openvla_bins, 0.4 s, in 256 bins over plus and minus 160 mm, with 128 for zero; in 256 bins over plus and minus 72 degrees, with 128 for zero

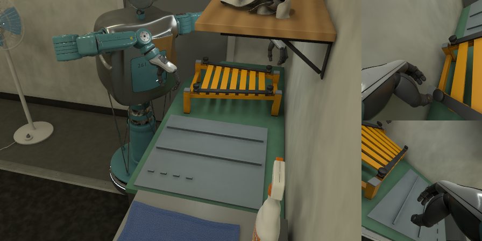R -52 -146 1330, 1 83 56, 92 21 -32, 38, tips 15 20 124, 24 73 126, 7 73 125. L 481 -304 1607, 1 82 57, -66 -42 62, 38, tips 15 -20 124, 24 -73 125, 7 -73 125. Base. Camera 852, -1 -82 -57

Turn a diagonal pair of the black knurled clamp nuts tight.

141 122 141 128 104 111 102 128 128 128 128 128 128 128 128 128 124 127 129 128 105 112 101 128 128 128 128 128 128 128 128 128 128 128 128
